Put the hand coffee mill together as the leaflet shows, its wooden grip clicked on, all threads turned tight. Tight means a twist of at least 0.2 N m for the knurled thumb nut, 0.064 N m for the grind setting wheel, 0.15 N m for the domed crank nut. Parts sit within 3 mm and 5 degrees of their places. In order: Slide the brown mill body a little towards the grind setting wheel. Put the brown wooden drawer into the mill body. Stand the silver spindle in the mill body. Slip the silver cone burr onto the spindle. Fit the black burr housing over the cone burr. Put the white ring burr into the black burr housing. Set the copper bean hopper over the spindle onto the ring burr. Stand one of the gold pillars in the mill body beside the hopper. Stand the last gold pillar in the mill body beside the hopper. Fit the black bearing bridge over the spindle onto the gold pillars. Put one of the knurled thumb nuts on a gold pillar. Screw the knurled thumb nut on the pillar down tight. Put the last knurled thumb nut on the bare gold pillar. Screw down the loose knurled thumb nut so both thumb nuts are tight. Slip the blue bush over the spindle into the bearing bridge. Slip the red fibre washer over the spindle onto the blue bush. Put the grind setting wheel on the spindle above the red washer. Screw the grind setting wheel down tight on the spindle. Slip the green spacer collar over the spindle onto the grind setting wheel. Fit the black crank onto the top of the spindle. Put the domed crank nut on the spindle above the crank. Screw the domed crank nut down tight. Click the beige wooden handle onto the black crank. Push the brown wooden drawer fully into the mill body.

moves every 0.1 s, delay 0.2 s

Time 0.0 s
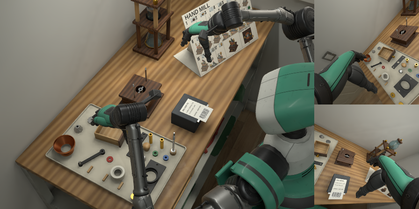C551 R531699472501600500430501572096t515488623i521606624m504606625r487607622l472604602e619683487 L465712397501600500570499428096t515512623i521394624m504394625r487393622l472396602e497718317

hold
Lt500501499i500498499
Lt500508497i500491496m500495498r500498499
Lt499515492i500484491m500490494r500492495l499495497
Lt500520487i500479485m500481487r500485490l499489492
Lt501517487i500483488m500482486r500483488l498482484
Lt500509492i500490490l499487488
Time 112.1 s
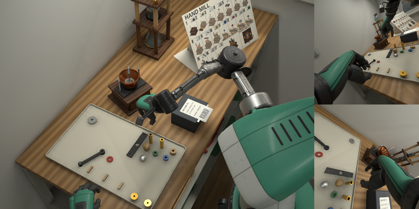C551 R488757437509599507436500577019t515522624i515569626m507544574r490540566l479539559e558718474 L447759364514584553521550416016t515468624i521438625m504438625r487437622l472435609e501755263

R501509497
hold
hold
hold
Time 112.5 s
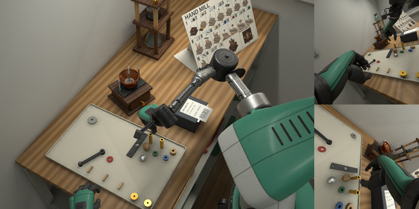C551 R490763434511599509439500579018t515524624i515570626m507544574r490540566l479539559e556719473 L447759364514584553521550416016t515468624i521438625m504438625r487437622l472435609e501755263

R501507499
R502515499
R502522499
R501522499
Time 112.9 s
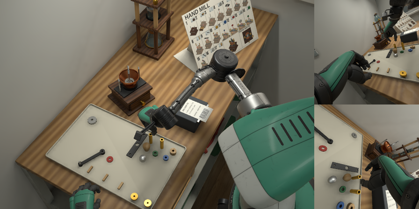C551 R490766434511599509438500579018t515524624i515570626m507544574r490540566l479539559e556720474 L447759364514584553521550416016t515468624i521438625m504438625r487437622l472435609e501755263

R501516499
R500508500
R500503500
hold
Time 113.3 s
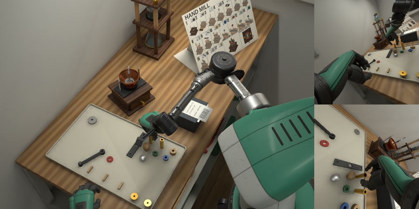C551 R490772434511599509438500579018t515524624i515570626m507544574r490540566l479539559e556723474 L447759364514584553521550416016t515468624i521438625m504438625r487437622l472435609e501755263

hold
Rt500503500i500496500
Rt500505500i500494500
Ri500493500
Rt499505500i500493500
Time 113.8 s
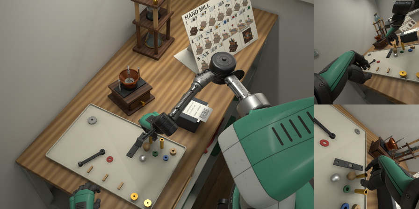C551 R490773434511599509438500579015t515525624i515568626m507544574r490540566l479539559e556723474 L447759364514584553521550416016t515468624i521438625m504438625r487437622l472435609e501755263

Rt500504500i501493500
Rt500504500i501493500
Rt500505500i501493500
Rt500505500i501493499
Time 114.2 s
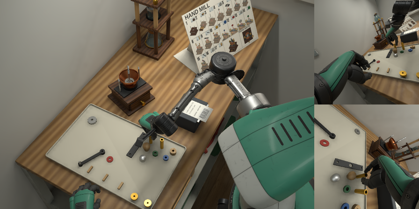C551 R490773434511599509438500579005t515531624i516558626m507544574r490540566l479539559e556723474 L447759364514584553521550416016t515468624i521438625m504438625r487437622l472435609e501755263

Rt500503499
Rt501507497i501491496m500500498r500500498l500501498
Rt501509497i501490496m500500497r500500497l501500497
Rt501512497i501489496m500500497l501500497
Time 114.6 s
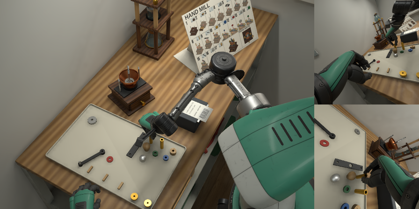C551 R490772434511599509438500579003t515532625i516556626m507544574r490540565l479539559e556723474 L447759364514584553521550416016t515468624i521438625m504438625r487437622l472435609e501755263

Rm500500497r500500497l501500498
Rt501510497m500500497r500500497l500500498
Rt501510497m500500497l500500498
R501499500m500500497r500500497l500500498
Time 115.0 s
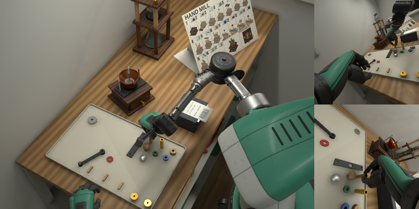C551 R490773434511599509438500579002t515533624i516556626m507544569r491540561l479539555e556723474 L447759364514584553521550416016t515468624i521438625m504438625r487437622l472435609e501755263

R501494500
R500487501m500500497r499501497l500501498
R497477505
R493468510m500500497e504488501
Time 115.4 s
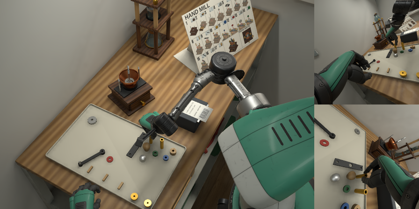C551 R490771434511599509438500579002t515533624i516556626m507544567r491540559l479540553e556722474 L447759364514584553521550416016t515468624i521438625m504438625r487437622l472435609e501755263

R487462520m500501498r500501499l500501499e506485501
R482462529500499500500
R477464536
R475468539500499500500m500500499r500502499l500501499
